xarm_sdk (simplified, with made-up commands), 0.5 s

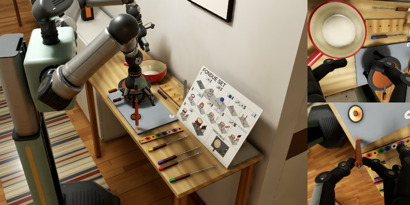R 388 -21 179, 1 1 -100, 100 -5 1, 10, tips 0 -15 144, 23 78 145, 0 13 146, -23 77 145. L 493 424 204, 23 -23 -95, 21 -94 28, 40, tips 0 30 129, 23 -102 129, 0 -28 131, -23 -99 132. Base. Camera 265 -1345 1135, 12 80 -59, 99 -16 -1
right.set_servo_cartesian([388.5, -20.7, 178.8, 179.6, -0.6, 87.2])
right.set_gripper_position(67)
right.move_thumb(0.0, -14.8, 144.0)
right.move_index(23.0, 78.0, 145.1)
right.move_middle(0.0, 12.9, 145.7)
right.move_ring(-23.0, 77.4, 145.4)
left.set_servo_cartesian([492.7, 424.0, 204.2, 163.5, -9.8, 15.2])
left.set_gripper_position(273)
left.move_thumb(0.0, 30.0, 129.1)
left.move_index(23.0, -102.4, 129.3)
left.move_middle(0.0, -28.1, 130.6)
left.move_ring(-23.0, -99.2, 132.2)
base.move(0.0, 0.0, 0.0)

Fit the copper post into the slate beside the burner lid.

right.set_servo_cartesian([386.5, -20.9, 173.5, 179.1, 0.0, 87.1])
right.set_gripper_position(0)
right.move_thumb(0.0, -2.5, 139.2)
right.move_index(23.0, 77.7, 145.2)
right.move_middle(0.0, -5.1, 137.2)
right.move_ring(-23.0, 77.3, 145.5)
left.set_servo_cartesian([492.0, 423.7, 204.1, 163.5, -9.8, 15.3])
left.set_gripper_position(272)
left.move_thumb(0.0, 30.5, 129.2)
left.move_index(23.0, -102.3, 129.4)
left.move_middle(0.0, -28.1, 130.7)
left.move_ring(-23.0, -103.9, 127.6)
base.move(-0.1, -0.1, 0.0)
